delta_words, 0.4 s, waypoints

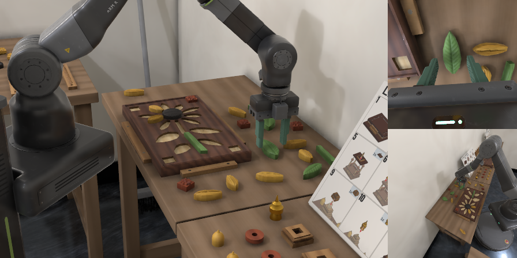R 194 643 1262, 0 100 0, 96 0 29, 52. Camera 679, 0 44 90, 100 0 0

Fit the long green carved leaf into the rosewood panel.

R down 14 tipright 1 close 22
